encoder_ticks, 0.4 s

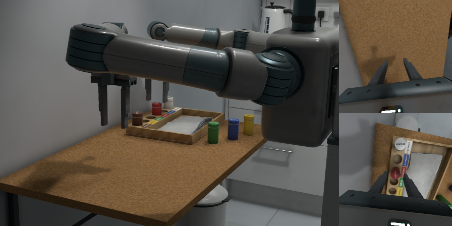R joints 85 45 -78 86 85 -98 -52, 677 -327 860, 0 0 -100, -100 -4 0, 58. L joints 104 40 -98 113 101 -87 -16, 549 181 906, 0 0 -100, -100 -4 0, 58. Torso joints 582. Base. Camera -316 1546 1365, 43 -86 -26, -89 -45 1
3013,2557,1165,3023,3021,932,1456,58,3234,2506,934,3333,3192,1059,1864,58,582,0,0,2048

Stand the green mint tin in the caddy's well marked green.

3025,2555,1173,3022,3028,914,1456,58,3235,2506,934,3332,3193,1059,1864,58,582,0,0,2048
